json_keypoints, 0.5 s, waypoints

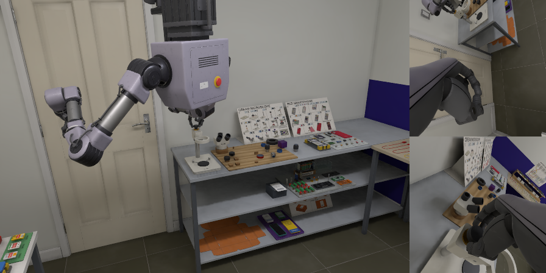R 478 -529 1037, 0 0 -100, -51 -86 0, 33, tips 15 22 124, 23 70 125, 5 70 126, -12 43 56, -28 40 50. L 459 350 1212, 34 25 -90, -10 97 23, 0, tips 15 -40 108, 21 -51 109, 5 -44 68, -12 -41 61, -27 -38 55. Base. Camera -845 939 1639, 61 -72 -33, -77 -63 -5
{"right": {"points": [478.1, -529.5, 1156.8, 491.9, -506.1, 1036.9, 464.5, -551.9, 1036.7], "thumb": [15.2, 21.8, 124.4], "index": [22.5, 70.0, 125.4], "middle": [5.0, 70.2, 126.0], "ring": [-11.8, 43.1, 55.9], "little": [-27.7, 40.0, 50.5]}, "left": {"points": [418.0, 319.8, 1320.5, 458.1, 359.7, 1214.2, 460.2, 340.3, 1209.6], "thumb": [15.1, -40.4, 107.9], "index": [21.2, -50.6, 109.3], "middle": [5.0, -43.6, 68.1], "ring": [-11.5, -41.1, 60.8], "little": [-27.3, -38.4, 55.2]}, "base": [0.0, 0.0, 0.000]}

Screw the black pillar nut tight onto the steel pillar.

{"right": {"points": [478.2, -528.6, 1155.8, 464.7, -498.4, 1036.0, 492.4, -556.9, 1035.6], "thumb": [15.2, 16.8, 124.4], "index": [22.8, 76.1, 125.4], "middle": [5.0, 76.4, 125.8], "ring": [-11.6, 40.6, 64.0], "little": [-27.4, 37.6, 58.4]}, "left": {"points": [417.9, 319.8, 1320.4, 458.0, 359.8, 1214.2, 460.1, 340.4, 1209.5], "thumb": [15.9, -41.6, 107.3], "index": [21.1, -49.4, 108.5], "middle": [5.0, -43.5, 68.6], "ring": [-11.4, -41.2, 61.3], "little": [-27.1, -38.5, 55.1]}, "base": [0.1, -0.2, 0.000]}
